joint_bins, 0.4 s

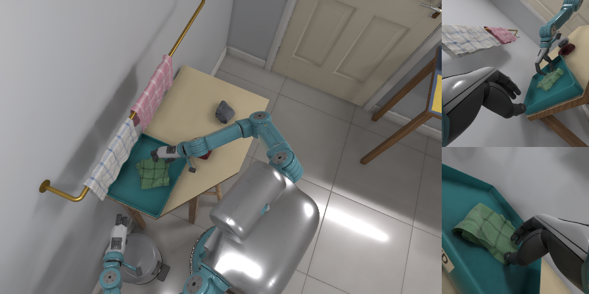R joints 54 41 -67 112 21 -50 44, 531 -92 827, 24 14 -96, 83 49 28, 30, tips 15 24 124, 21 69 125, 4 69 125. L joints 55 85 -70 126 -23 8 88, 450 221 934, 40 -41 -82, -46 68 -57, 22, tips 15 -28 124, 21 -65 125, 4 -65 125. Torso joints 258. Base. Camera 122 270 2213, 16 -38 -91, -82 -57 10

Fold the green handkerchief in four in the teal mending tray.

120 114 137 131 105 86 156 88 128 127 128 128 128 128 128 128 128 128 128 128 128 128 128 128 60 128 128 128 128 128 128 128 128 128 128 128 128 128
